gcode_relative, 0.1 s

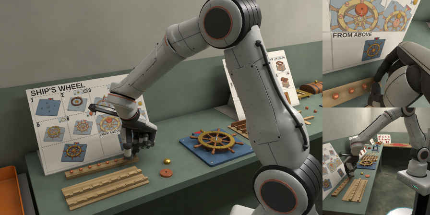R 573 -220 15, -1 15 -99, 9 -98 -15, 0, tips 24 53 155, 26 78 156, 9 63 89, -14 60 80, -31 59 73. Base. Camera 81 583 603, 39 -84 -38, -91 -42 -1

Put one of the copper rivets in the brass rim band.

G91 G1 X-0.3 Y0.0 Z1.3 A1.5 B0.4 C0.0 S0.0
